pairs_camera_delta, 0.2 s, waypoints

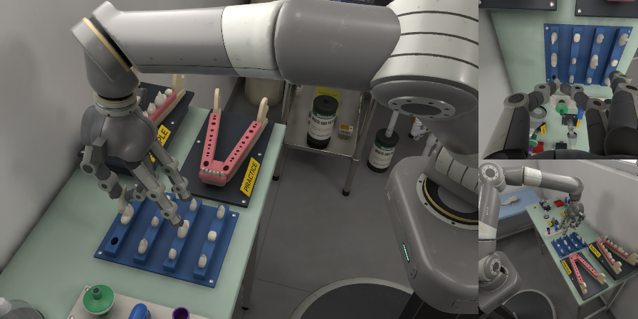R -197 52 811, -10 74 66, 96 25 -13, 4, tips 0 -15 176, 30 101 174, 0 13 178, -30 107 171. Base. Camera 746, 5 -72 -70

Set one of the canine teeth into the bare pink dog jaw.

position x=+43 y=-25 z=+26 rotation rx=+0.8 ry=-3.1 rz=+6.8 grip=-4 thumb thumb_x=+0 thumb_y=+8 thumb_z=-4 index index_x=+0 index_y=-2 index_z=+1 middle middle_x=+0 middle_y=-13 middle_z=-6 ring ring_x=+0 ring_y=-4 ring_z=+2 | base forward=+0 left=+0 turn_left=+0.0
